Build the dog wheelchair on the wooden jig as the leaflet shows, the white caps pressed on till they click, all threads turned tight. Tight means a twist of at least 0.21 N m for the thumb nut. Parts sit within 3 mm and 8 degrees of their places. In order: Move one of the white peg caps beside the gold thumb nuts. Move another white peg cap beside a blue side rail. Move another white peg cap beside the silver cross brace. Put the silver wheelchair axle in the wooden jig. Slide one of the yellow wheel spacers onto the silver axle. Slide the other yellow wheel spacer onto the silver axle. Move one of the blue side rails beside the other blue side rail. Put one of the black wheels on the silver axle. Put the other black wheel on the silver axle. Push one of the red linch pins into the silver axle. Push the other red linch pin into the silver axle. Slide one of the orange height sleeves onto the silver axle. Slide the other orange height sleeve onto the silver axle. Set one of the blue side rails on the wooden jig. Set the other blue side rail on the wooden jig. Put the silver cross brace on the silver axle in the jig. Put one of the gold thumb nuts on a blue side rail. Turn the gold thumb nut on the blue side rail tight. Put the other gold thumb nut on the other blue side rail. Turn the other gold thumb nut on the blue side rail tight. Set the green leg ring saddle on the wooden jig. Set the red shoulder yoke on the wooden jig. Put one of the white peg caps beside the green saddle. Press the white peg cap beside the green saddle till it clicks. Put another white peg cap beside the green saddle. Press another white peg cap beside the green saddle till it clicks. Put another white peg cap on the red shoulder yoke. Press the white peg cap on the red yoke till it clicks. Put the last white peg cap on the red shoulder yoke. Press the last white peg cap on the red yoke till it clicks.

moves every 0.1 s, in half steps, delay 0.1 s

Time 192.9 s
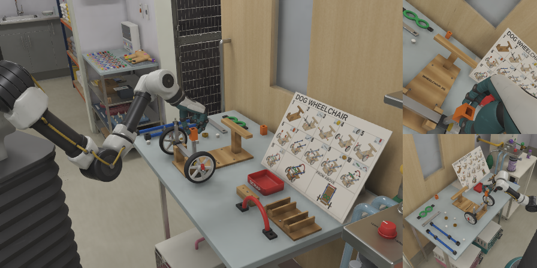C525 R487642549500600501591500542019t515528624i524562626m506562625r490543556l478542551e420638490

R497508499
hold
R497496499
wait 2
R497512499
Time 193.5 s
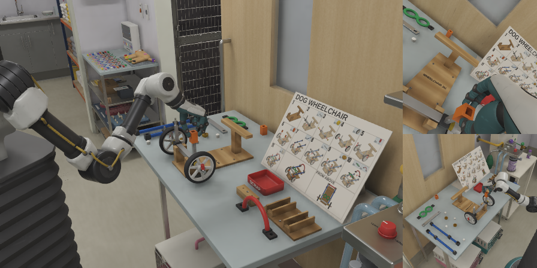C525 R487644549500600501591500542019t515528624i524562626m506562625r490543556l478542551e420639489

R497526499
R497538499
R497536499499500498500
R496534500
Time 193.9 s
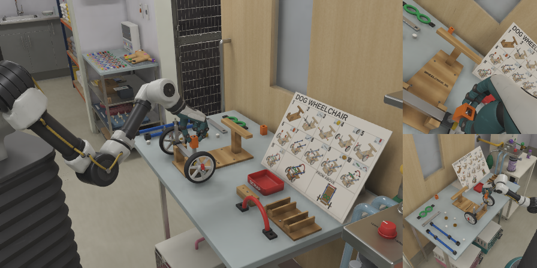C525 R487650549499600501591500542019t515528624i523561626m506562625r490543556l478542551e418640488

R496536500
R497536499
R497534499
R497526499
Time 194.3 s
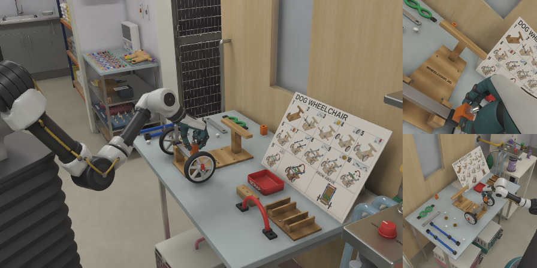C525 R487657548500600501591500542019t515528624i524562626m506562625r490543556l478542551e415642485

R498516501
R498506501
hold
hold
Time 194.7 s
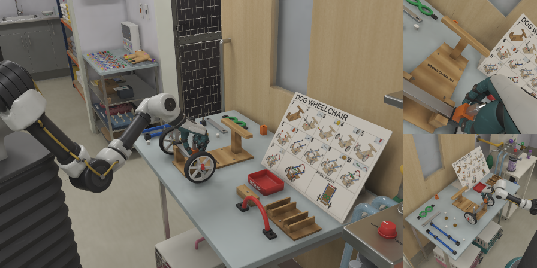C525 R487661549500600501591499542019t515528624i523561626m506562625r490543556l478542551e414643484

R497498499
R497496499t502515496i499491497m500494498
Rt501505499i500497499m500498499
R497496499t500499500i500501500m500501500
Rt500497500i500503500m500503500
Rt500495500i499505500m500505500
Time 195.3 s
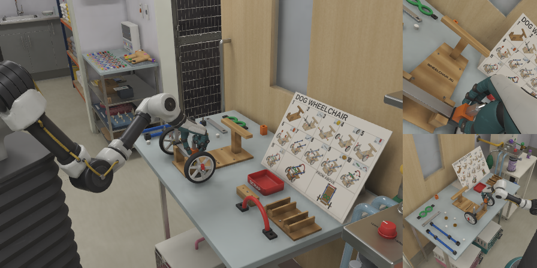C525 R487660548500600501591500542022t515526624i524563626m506563626r490543556l478542551e414643484

Rt500493500i500511500m500509500r500498504l500499501
Rt500496500i500508500m500506500r500499504l501498505
Rt500499500r500498507l500499504
R497492499i500500499l500499503
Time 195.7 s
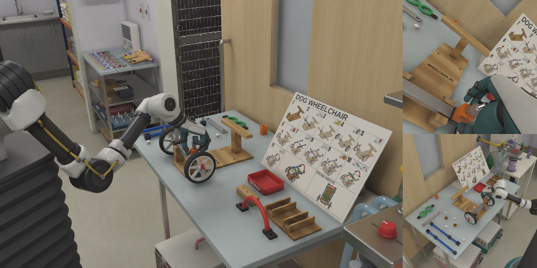C525 R487660548500600501591500542036t515521624i524572626m506571625r490541559l479540554e414643484

R497472499t500502500r500500504l500500502
R497450499t500501500r500500502
R496436502r500500502l500500502
R496432502r500500502
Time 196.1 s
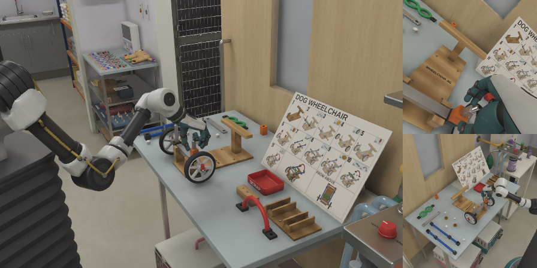C525 R487655548500600501591499542034t515522624i524571625m506571625r490541564l478540557e415643485

R498434501r500500502l500500502
R497438499
R497458499
hold
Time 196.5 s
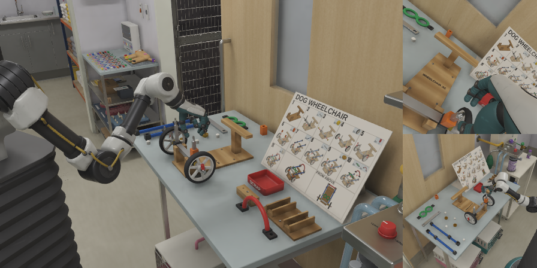C525 R487642548500600501591499542034t515522624i524571625m506571625r490541566l478540559e419639489

Rl501499501
hold
hold
R508484485500502500500t500496500i500504500m500505500
R520470468500506500500
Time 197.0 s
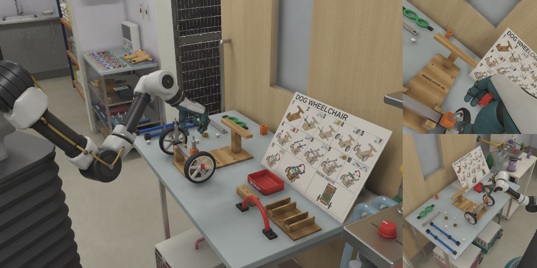C525 R487642548500600501591500542034t515522624i524571625m506571625r490541566l479539560e420639490

R539466442500510500500m500504500
R553472424500514500500t500498500
R562480411500516500500
R564486410500516500500
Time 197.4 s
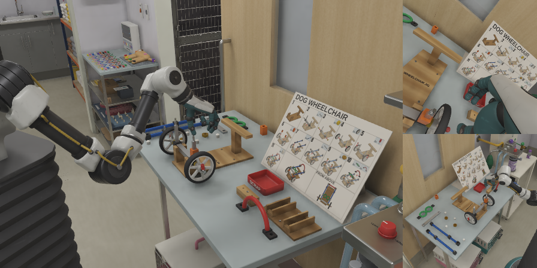C525 R498636534500600501594500533043t515518624i524575625m506576626r490541566l479539560e433634475

R560494412499516498500
R560500412499516498500
R559508414500514500500
R558518417500514500500
